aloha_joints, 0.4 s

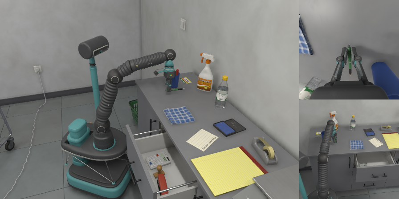R joints -23 12 62 -10 107 -18, 517 157 912, 5 -16 -99, -62 77 -15, 11. Torso joints 141. Camera 858 -1201 1675, -28 81 -52, 94 33 0
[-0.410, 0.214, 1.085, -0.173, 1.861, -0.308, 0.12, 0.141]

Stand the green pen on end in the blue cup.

[-0.533, 0.285, 0.940, -0.451, 1.949, -0.497, 0.00, 0.141]
